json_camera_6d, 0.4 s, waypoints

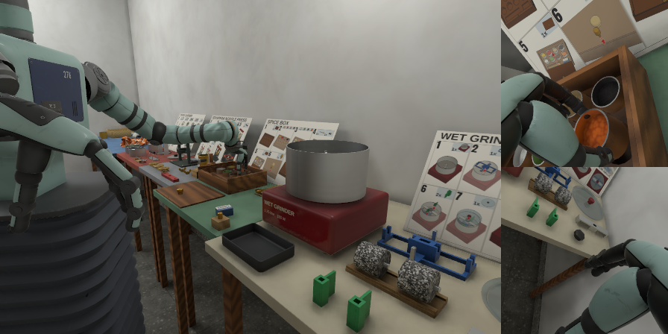R -157 47 247, 2 97 25, 99 -4 10, 81, tips 13 -10 103, 18 89 104, 3 90 105. L -34 15 1136, 2 97 24, -41 23 -88, 24, tips 13 -14 104, 14 -64 105, 5 -38 53. Base. Camera 364, -2 -97 -24
{"right": {"position": [-0.157, 0.047, 0.247], "rotation": [-0.105, -0.242, 0.965, 0.994, -0.044, 0.097], "gripper": 0.081, "thumb": [0.013, -0.010, 0.103], "index": [0.018, 0.089, 0.104], "middle": [0.003, 0.090, 0.105]}, "left": {"position": [-0.034, 0.015, 1.136], "rotation": [0.913, 0.083, -0.399, -0.407, 0.229, -0.884], "gripper": 0.024, "thumb": [0.013, -0.014, 0.104], "index": [0.014, -0.064, 0.105], "middle": [0.005, -0.038, 0.053]}, "base": [0.000, 0.000, 0.000]}

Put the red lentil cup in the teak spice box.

{"right": {"position": [-0.157, 0.048, 0.247], "rotation": [-0.105, -0.242, 0.965, 0.994, -0.044, 0.097], "gripper": 0.081, "thumb": [0.013, -0.010, 0.103], "index": [0.018, 0.089, 0.104], "middle": [0.003, 0.090, 0.105]}, "left": {"position": [-0.034, 0.034, 1.141], "rotation": [0.913, 0.084, -0.399, -0.407, 0.229, -0.884], "gripper": 0.009, "thumb": [0.015, -0.035, 0.099], "index": [0.015, -0.043, 0.100], "middle": [0.005, -0.037, 0.053]}, "base": [0.000, 0.000, 0.000]}
